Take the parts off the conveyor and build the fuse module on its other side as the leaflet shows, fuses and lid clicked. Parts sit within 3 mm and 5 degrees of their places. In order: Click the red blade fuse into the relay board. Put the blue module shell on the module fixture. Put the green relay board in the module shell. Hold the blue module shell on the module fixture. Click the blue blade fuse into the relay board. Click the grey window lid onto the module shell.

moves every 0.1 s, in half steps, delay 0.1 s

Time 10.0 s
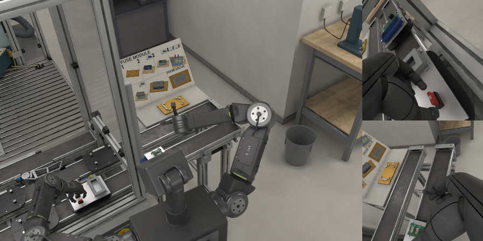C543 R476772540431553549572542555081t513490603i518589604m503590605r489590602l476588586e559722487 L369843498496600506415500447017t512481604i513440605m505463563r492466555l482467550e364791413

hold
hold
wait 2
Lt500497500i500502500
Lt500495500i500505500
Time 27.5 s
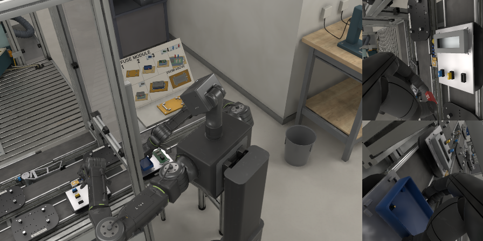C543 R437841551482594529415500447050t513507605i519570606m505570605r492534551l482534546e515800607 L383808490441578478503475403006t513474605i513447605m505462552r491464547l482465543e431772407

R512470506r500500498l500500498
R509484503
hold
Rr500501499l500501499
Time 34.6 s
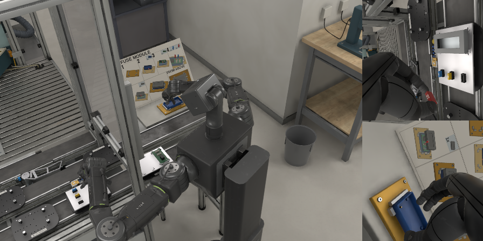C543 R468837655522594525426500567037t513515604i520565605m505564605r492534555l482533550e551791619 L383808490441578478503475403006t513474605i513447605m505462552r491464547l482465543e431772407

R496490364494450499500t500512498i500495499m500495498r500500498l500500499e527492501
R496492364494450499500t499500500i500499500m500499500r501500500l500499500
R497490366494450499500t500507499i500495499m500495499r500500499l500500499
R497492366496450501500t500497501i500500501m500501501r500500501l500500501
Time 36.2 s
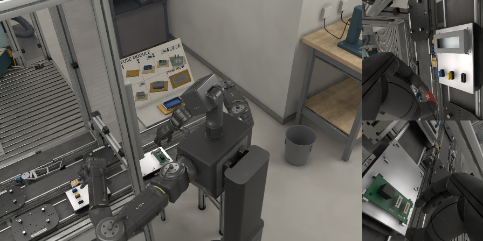C543 R462832568489596527408500461029t513519605i520561606m505560605r492534556l482533550e542794618 L383808490441578478503475403006t513474605i513447605m505462552r491464547l482465543e431772407

R491530462
R493528490
hold
R501508502
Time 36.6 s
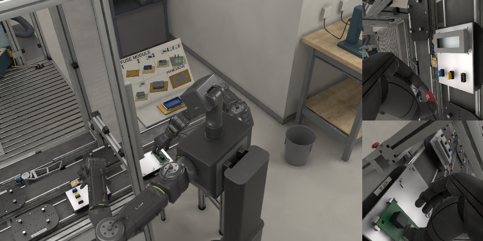C543 R460836558486596524415501447029t513519605i520561606m505560605r492534556l482533550e536797616 L383808490441578478503475403006t513474605i513447605m505462552r491464547l482465543e431772407

hold
hold
hold
R503512500
R501524502
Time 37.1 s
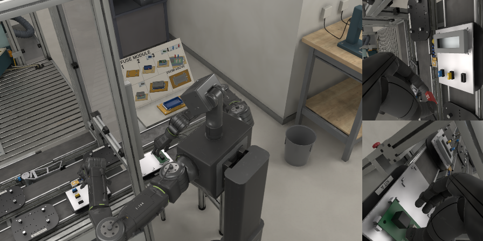C543 R459837559486596524415500447029t513519605i520561606m505560605r492534556l482533550e536798616 L383808490441578478503475403006t513474605i513447605m505462552r491464547l482465543e431772407

R503532500500498500500
R503532500
R503526500
R503520500
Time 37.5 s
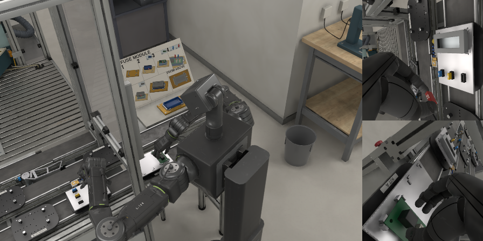C543 R459842559486596523416500446029t513519605i520561606m505560605r492534556l482533550e537800615 L383808490441578478503475403006t513474605i513447605m505462552r491464547l482465543e431772407

R503514500
hold
hold
Lt500487495
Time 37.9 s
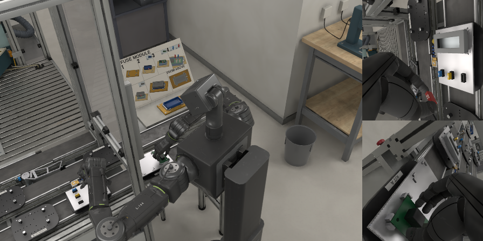C543 R459845559486596523416500446029t513519605i520561606m505560605r492534556l482533550e538802615 L383808490441578478503475403006t513474605i513447605m505462552r491464547l482465543e431772407

Rt500503500i500496500m500497500
Rt500505500i500494500m500495500
Rt500505500i500494500m500495500
Rt500505500i500493500m500495500
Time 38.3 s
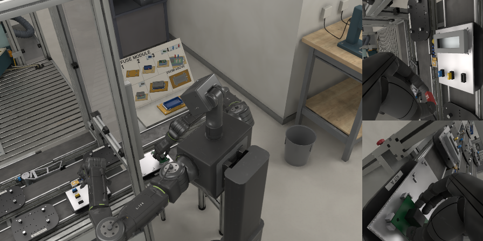C543 R459845559485596523416500446024t513521605i520558606m505558605r492534556l482533550e538802615 L383808490441578478503475403006t512473604i513447605m505462552r491464547l482465543e431772407

Rt500504500i500494500m500495500
Rt500504500i500493500m500495500
Rm500495500
Rt500501500i500497499m500499500
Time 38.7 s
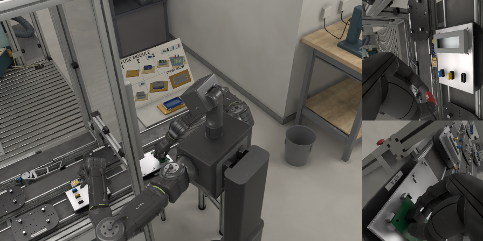C543 R459845559485596523416500446014t513525605i520551606m505552606r492534556l482533550e538802615 L383808490441578478503475403006t511473604i513447605m505462552r491464547l482465543e431772407

Rt501510497i499494497m500496498r500500499l501500499 Lt503487496i502512496
Rt502519493i498490496m500493496r500500497l501500498
R504498499t502524490i497487495m500490495
R504488499l500500498
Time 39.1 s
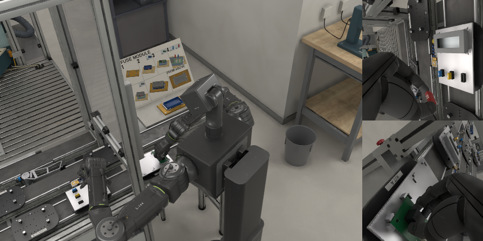C543 R459845559485596523416500446011t513526605i520550606m505550605r492534555l482533549e538802615 L383808490441578478503475403006t512473604i514447605m505462552r491464547l482465543e431772407

R504476499t502522491i498486495r500500498l500500498
R503458500m499490495r500500498e491472508
R503446500r500500498l501500498
R503446500
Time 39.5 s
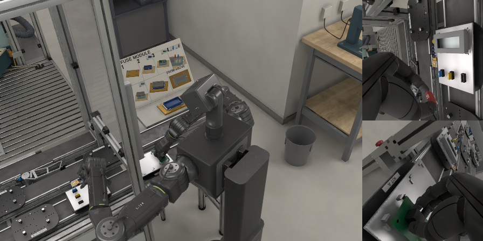C543 R459841559485596523416500446010t513527604i521550606m506551605r492534552l482533547e537800615 L383808490441578478503475403006t512473604i514447605m505462552r491464547l482465543e431772407

R503456498r500500498l500500498
R503472500
hold
R503494500t504522491r500501498l500501498
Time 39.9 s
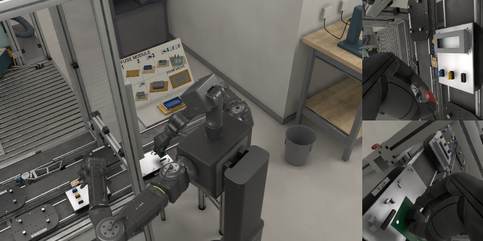C543 R459834559485596523416500446010t512527604i521549606m505551605r492534550l482533545e536796617 L383808490441578478503475403006t512473604i514447605m505462552r491464547l482465543e431772407

hold
hold
R505500514498506501500
R505500531498514501500r500501499l500501500
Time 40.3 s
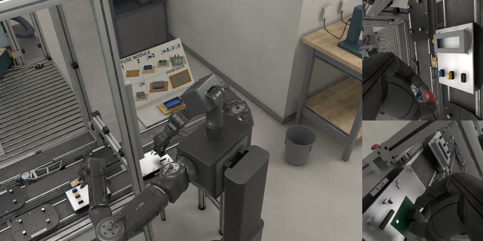C543 R459833559485596523416500446010t513527604i521549606m505550605r492535548l482534543e535795617 L383808490441578478503475403006t512473604i514447605m505462552r491464547l482465543e431772407

R506500557500524500500
R507502580501534502500
R509502596501542502500
R510504605501546502500
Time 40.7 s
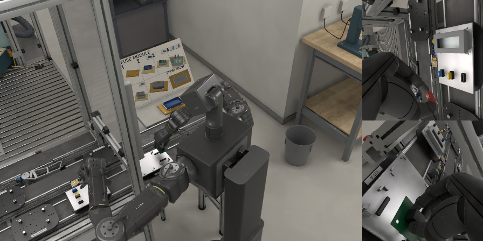C543 R460834567488596524410500456010t513527604i521549606m505550605r492535547l482535543e540795618 L383808490441578478503475403006t512473604i514447605m505462552r491464547l482465543e431772407

R511502610501548502500
R510504612501548502500
R510504612501548502500 Lt503487496
R510502612501548502500e534486503
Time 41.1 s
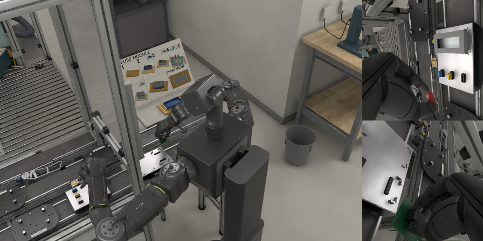C543 R461834584494596527402499482010t513527604i521549606m505550605r492535547l482535543e549794619 L383808490441578478503475403006t512473604i514447605m505462552r491464547l482465543e431772407

R509502611501548502500
R507502612501548502500
R507502612501548502500
R510504612501548502500
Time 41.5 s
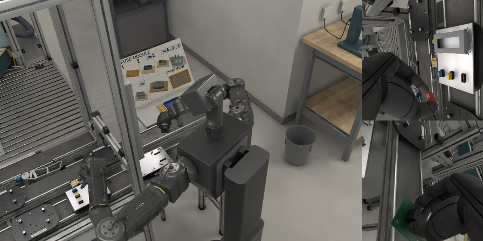C543 R462835603501596527400499509010t513527604i521549606m505550605r492535547l482535543e555792619 L383808490441578478503475403006t514474604i514447605m505462552r491464547l482465543e431772407

R510502612503548500500
R510504612503548500500
R509502611503548500500
R507502612501548502500
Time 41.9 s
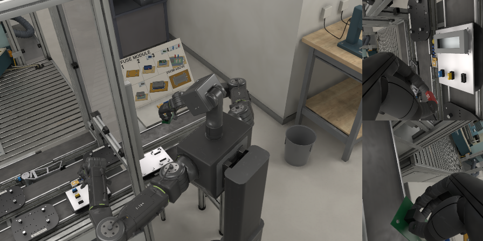C543 R464836622508596526407498536010t513527604i521549606m505550605r492535547l482535543e556792619 L383808490441578478503475403006t514474604i514447605m505462552r491464547l482465543e431772407

R507502612501546502500e481498501
R509504611501548502500e474498501
R509502611501548502500e470494502
R509502611503548500500
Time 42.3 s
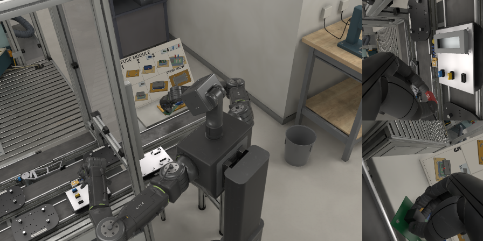C543 R465837641515596523420498560010t513527604i521549606m505550605r492535547l482535543e554792619 L383808490441578478503475403006t514474604i514447605m505462552r491464547l482465543e431772407

R507502612503548500500
R506506610503546500500
R501524599501538502500
R498542584501528502500
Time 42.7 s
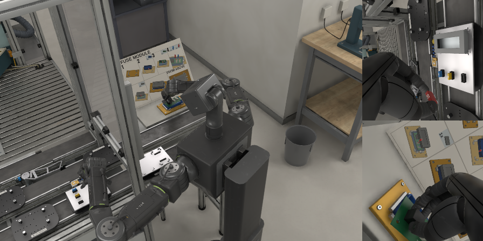C543 R466837660520596518439498579010t513527604i521549606m505550605r492535547l482535543e547792619 L383808490441578478503475403006t514474604i514447605m505462552r491464547l482465543e431772407

R494548558503518500500t505522491i496486494r499501500
R492542535
R496526515
R498512504
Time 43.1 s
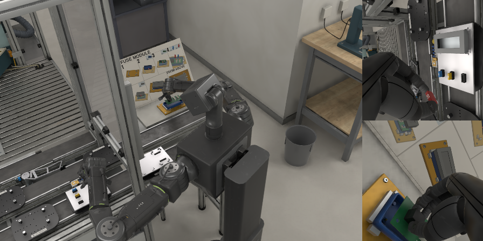C543 R466844671522596515450498587010t514527604i520550606m505550605r491536547l482535543e539794618 L383808490441578478503475403006t514474604i514447605m505462552r491464547l482465543e431772407

hold
hold
Rt502522491m500492496
hold
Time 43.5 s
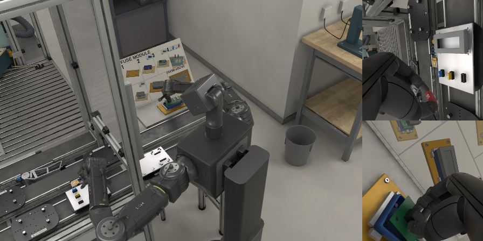C543 R465846672522596516451497587010t515527604i519550606m505549605r491536547l481535543e538795617 L383808490441578478503475403006t514474604i514447605m505462552r491464547l482465543e431772407

R502500499500498500500
R502500499498496501500
R502502499497492500500
R502502499496492501500t501522491
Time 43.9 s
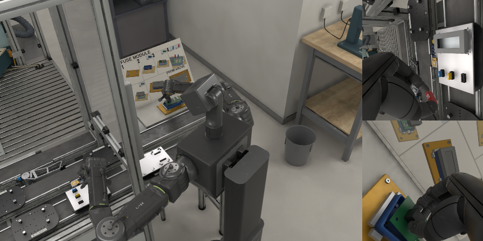C543 R465846672522596516449497586010t514527604i519550606m505549605r491536547l481535543e538795617 L383808490441578478503475403006t514474604i514447605m505462552r491464547l482465543e431772407

R502504499496490501500
R502504499497490500500
R503504498497490500500
R503502498497490500500
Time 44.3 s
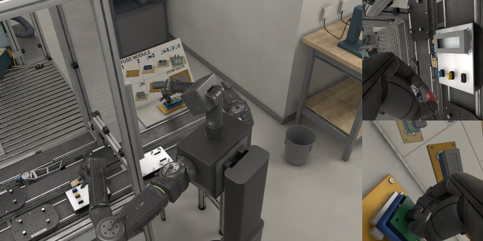C543 R465847672521597515445499583010t514527604i519550606m505550605r491536547l481535543e539795617 L383808490441578478503475403006t514474604i514447605m505462552r491464547l482465543e431772407

R502504499496490501500
R502506499496492501500
R502510499497494500500
R502512499
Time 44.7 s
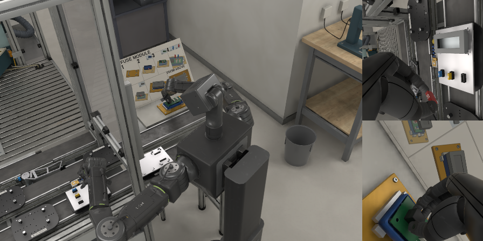C543 R465848672521597514440501580010t513527604i519550606m505550605r491536547l481535543e539795617 L383808490441578478503475403006t514474604i514447605m505462552r491464547l482465543e431772407

R502514499
R503518498
R504520499i498487495m499492497
Lt500487496i501513496
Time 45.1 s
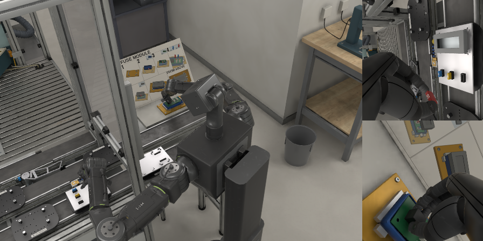C543 R465849672520597515439501580010t513527604i519550606m505549604r491536547l481535543e539796617 L383808490441578478503475403006t514474604i514447605m505462552r491464547l482465543e431772407

hold
Ri499487495m500491495
hold
hold
R504508499
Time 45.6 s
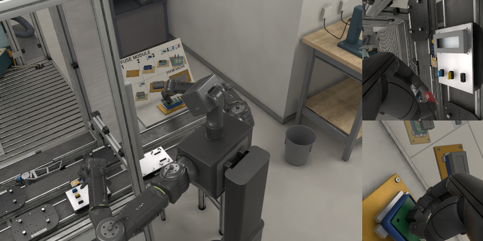C543 R465849672520597515440500580010t513526604i519549605m505549604r491536547l481535543e539796617 L383808490441578478503475403006t513473604i513447605m505462552r491464547l482465543e431772408

R504496499
R503488500497504500500
R503482500497506500500
R503480500498506501500
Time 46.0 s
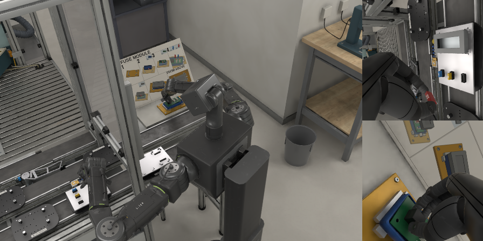C543 R465848672521597514440502580010t513526604i520549605m505549604r491536547l481535543e539796617 L383808490441578478503475403006t513473604i513447605m505462552r491464547l482465543e431772408

hold
hold
R503498498
R502500499
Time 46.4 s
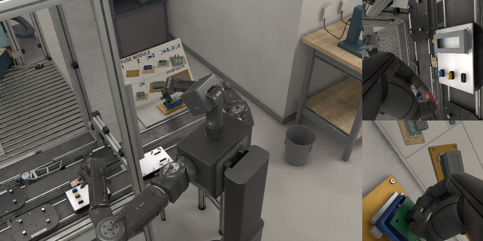C543 R465846672521597513442502581010t513526604i520549605m505549604r491536547l481535543e539795617 L383808490441578478503475403006t513473604i513447605m505462552r491464547l482465543e431772407

hold
R502502499500502500500
R503506500500504500500
R503510500500506500500
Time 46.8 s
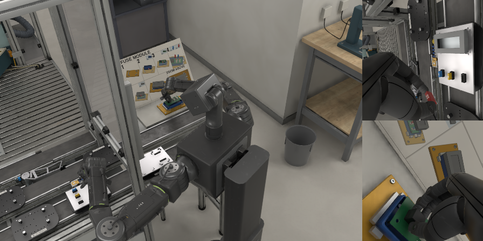C543 R465847672521597513442502582010t513526604i520549605m505549604r491536547l481535543e539795617 L383808490441578478503475403006t513473604i513447605m505462552r491464547l482465543e431772407

R503514500500508500500
R503516500
R503518500
R503516500
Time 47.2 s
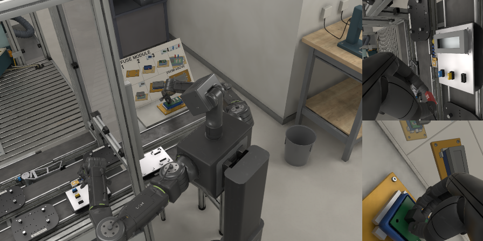C543 R465849672521597512445502584010t513526604i520549605m505549604r491536547l481535543e538796617 L383808490441578478503475403006t513473604i513447605m505462552r491464547l482465543e431772407

R503514498
R503510498
hold
hold
